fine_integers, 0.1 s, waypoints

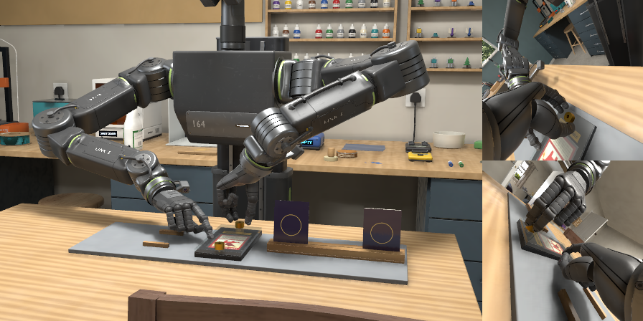R 484 80 4, 26 37 -89, 52 73 45, 0, tips 28 65 79, 24 92 101, 4 34 54, -8 32 50, -19 31 46. L 420 154 45, 0 2 -100, 37 93 1, 25, tips 13 -20 105, 20 -58 105, 6 -58 105, -8 -33 55, -18 -33 49. Base. Camera 1484 536 354, -93 -33 -17, -34 94 0
48406,7967,449,8870,27935,6695,0,2770,6547,7948,2365,9201,10150,428,3399,5377,-799,3189,4967,-1859,3119,4597,41972,15419,4484,-5944,-30824,-245,2549,1272,-2017,10474,2010,-5833,10524,560,-5819,10540,-845,-3349,5495,-1826,-3287,4913,0,0,0

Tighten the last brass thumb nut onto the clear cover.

48495,7795,-72,8951,27951,6394,0,2803,6695,7978,2180,7403,10649,429,3401,5369,-817,3143,5042,-1853,3121,4589,41972,15419,4484,7983,-30340,-65,2505,1191,-2077,10389,2093,-5915,10519,561,-5811,10542,-847,-3357,5534,-1805,-3334,4906,-8,3,0
